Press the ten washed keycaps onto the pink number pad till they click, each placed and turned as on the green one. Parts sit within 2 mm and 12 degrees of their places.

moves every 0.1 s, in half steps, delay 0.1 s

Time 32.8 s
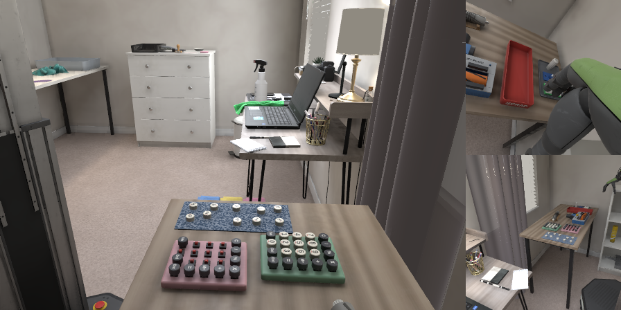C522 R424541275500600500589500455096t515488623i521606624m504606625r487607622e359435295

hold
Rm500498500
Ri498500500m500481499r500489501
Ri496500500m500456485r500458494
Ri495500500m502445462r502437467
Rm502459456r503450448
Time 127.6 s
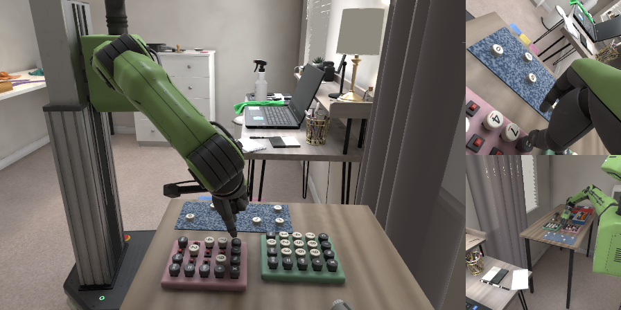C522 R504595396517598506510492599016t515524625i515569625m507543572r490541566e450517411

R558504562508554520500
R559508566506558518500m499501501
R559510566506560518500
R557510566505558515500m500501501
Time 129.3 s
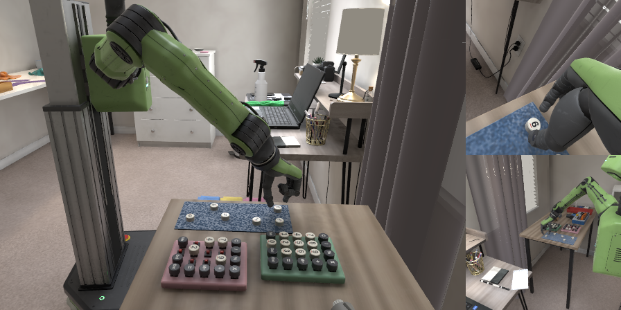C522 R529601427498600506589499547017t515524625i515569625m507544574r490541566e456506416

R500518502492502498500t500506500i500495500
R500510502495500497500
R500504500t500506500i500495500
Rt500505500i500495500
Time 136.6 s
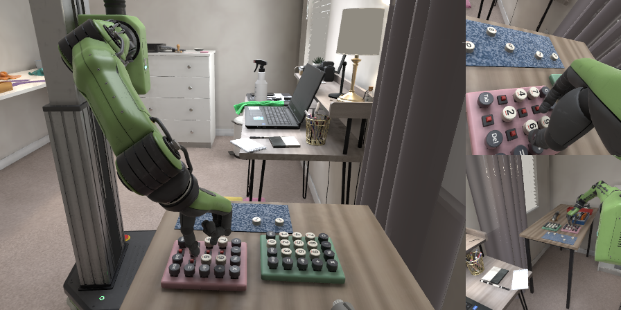C522 R488593374500600501572499569015t515525625i516567625m506543571r490540564e437513406

Rm500501502
hold
R507500508500502502500t500499500i500501500
R518502522505506505500
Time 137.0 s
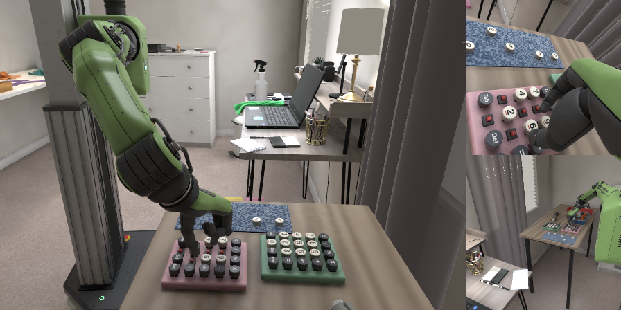C522 R488593374500600501572499569015t515526625i516568625m506544574r490540566e437513406

R531502537509512508500
R542504552512518509500
R548506562512522509500
R551508568514524509500
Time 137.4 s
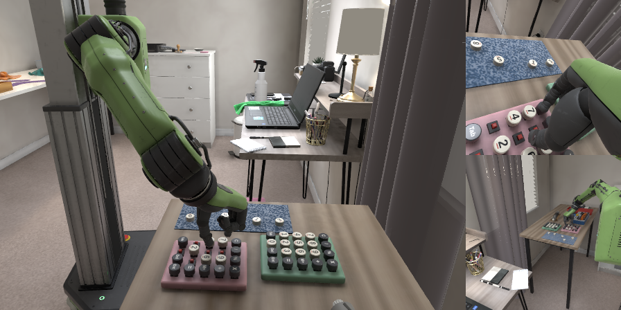C522 R497594385493599510580499560017t515525625i516569625m506544574r490540566e440510407

R552510573512526509500
R551512575511528506500
R549512574509530504500
R544514571506530501500
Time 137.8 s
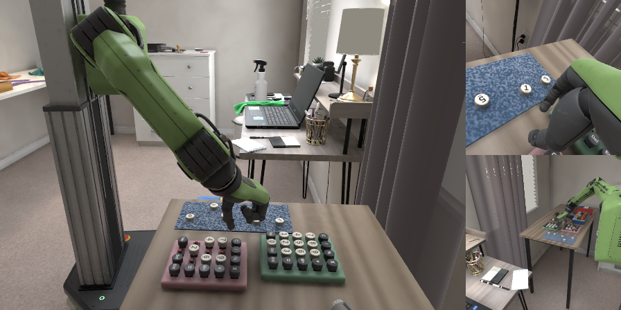C522 R508597402491598520591500542017t515525625i516569625m506544574r490540566e442506408

R538514561504526501500
R532512550502522500500
R523510536500516500500
R510504519498508498500
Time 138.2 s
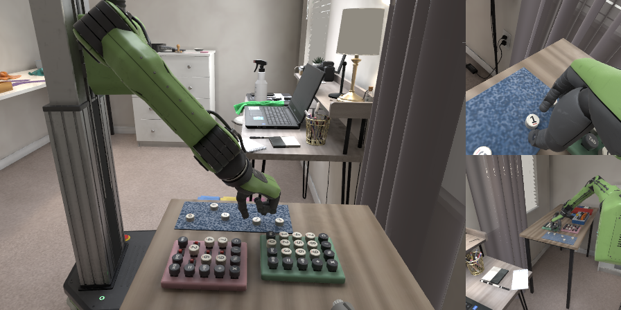C522 R515600413493597523597501526017t515525625i516569625m506544574r490540566e444505409

hold
hold
hold
R498512500496504499500
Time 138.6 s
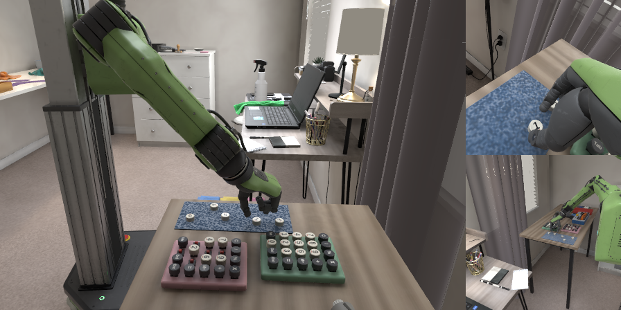C522 R515600414495597522597500525017t515525625i516569625m506544574r490540566e444504408

R496522499492506498500
R496522501490506498500
R500518502492506498500t500505500i500497500
R500512502494504499500t500506500i500491500
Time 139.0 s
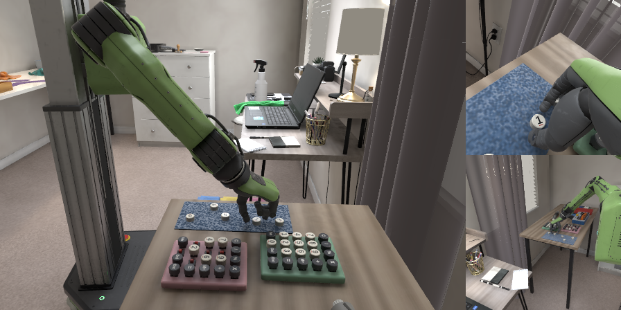C522 R514604413497599517598500521016t515526625i516568625m506544574r490540566e443506408

R500506500496502499500t500506500
Rt500505500i500496500
Rt500501500
Rt500505498i501495498m500500499r500500499
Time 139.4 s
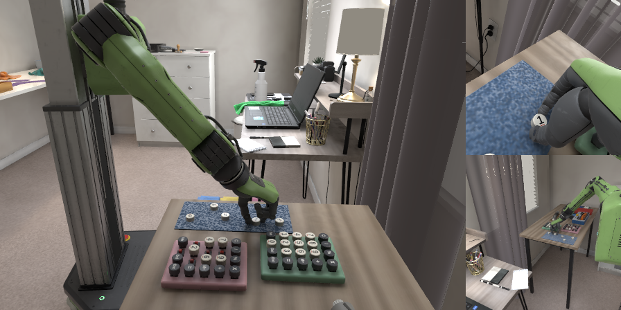C522 R514605413497599515598500520009t516529625i516562626m506544574r490540566e443506408

Rt500510497i501490497m500500497r500500497
Rt500512496i501489496
R500492502i501490497m500500497r500500497e500492500
R500482502m500500497r500500497e500480500
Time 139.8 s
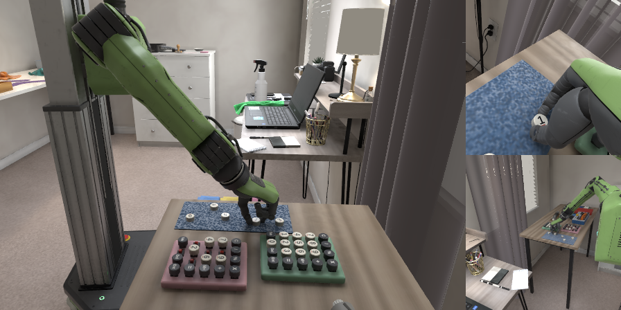C522 R515605413497599515598500520007t515531624i516560625m506544572r490540563e443506408

R500468502m500500497e500468500
R498456502m500500497r500500497e500460500
R498446500e500454500
R498444500m500500497r500501497e500454500
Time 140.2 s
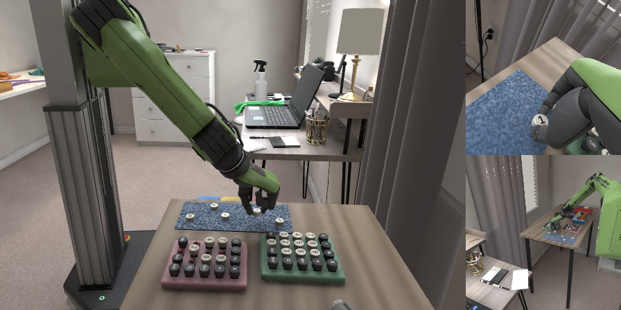C522 R515596413497599516598500520007t515531624i516561625m506544568r490540559e443497408

R498446502e500454500
R498448502m500500497r500501498e500454500
R496452501e500456500
R496452501m500501497r500501499e500456500
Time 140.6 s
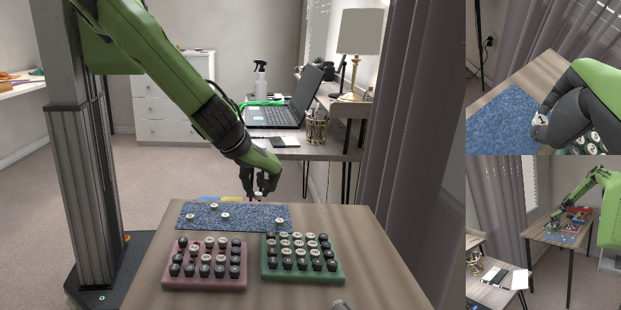C522 R515585413497599516598499521007t515531624i515561625m506544565r490542557e443487408

R496450501e500456500
R496450501e500456500
R495450503e500456500
R495452503e500456500
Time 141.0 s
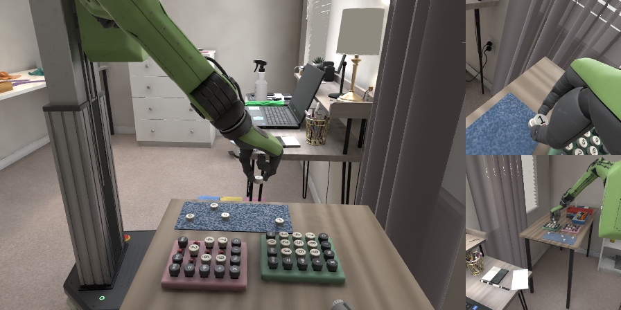C522 R515575413497599516598499521007t515531624i515561625m506545562r490542556e443477408

R496454501e500456500
R496460501e500456500
R498470502e500466500
Re500482500
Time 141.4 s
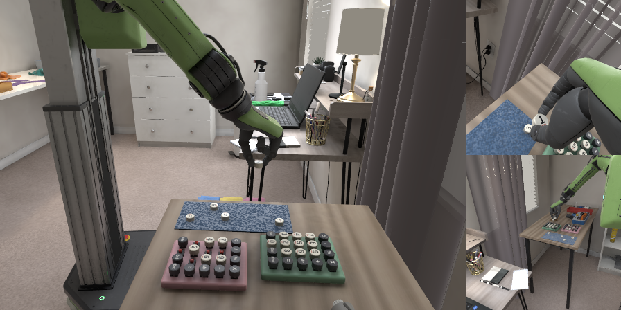C522 R514567413497599515598500520007t515531624i515561625m506545562r490542556e443470408

R500496500
hold
hold
hold
R490514490500512500500
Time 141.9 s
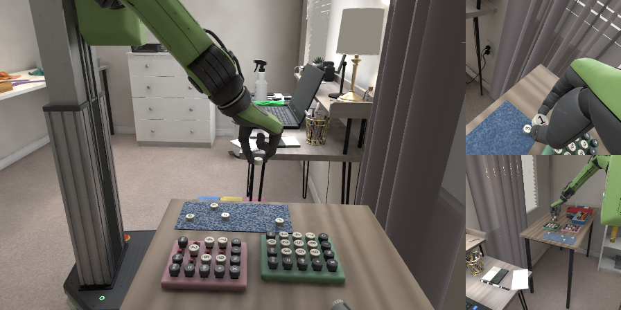C522 R514566413497599515598500520007t515531624i515561625m506545562r490542556e443467408

R476532476502526502500
R464546466502536502500
R456552458502544502500
R449556454502552502500
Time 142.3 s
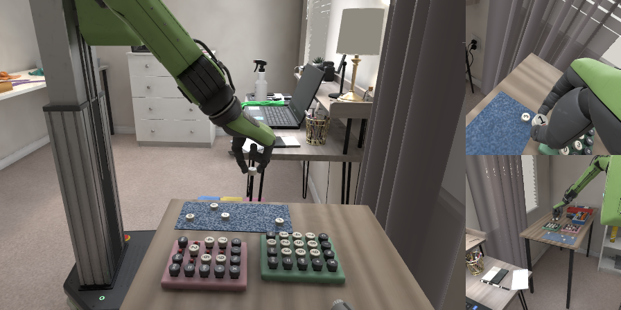C522 R510572409499599516600501504007t515531624i515561625m506545562r490542556e439471407

R443558453500556502500
R439554452500556500500
R434550453498556500500
R436544455498556500500
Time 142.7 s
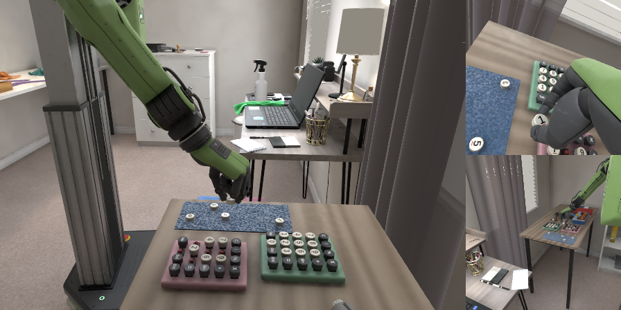C522 R498584399504599517593502464007t515531624i515561625m506545562r490542556e428480404

R439538460496552499500
R448528468496542499500
R458520477498532500500
R476510487498518502500
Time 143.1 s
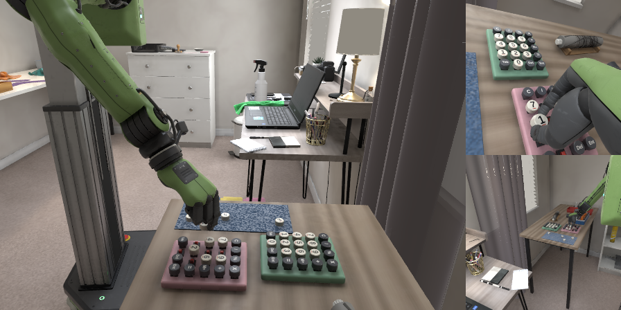C522 R485593390511599512574500432007t515531624i515561625m506545562r490542556e418487404

hold
hold
R500500502500500500500
R500500500
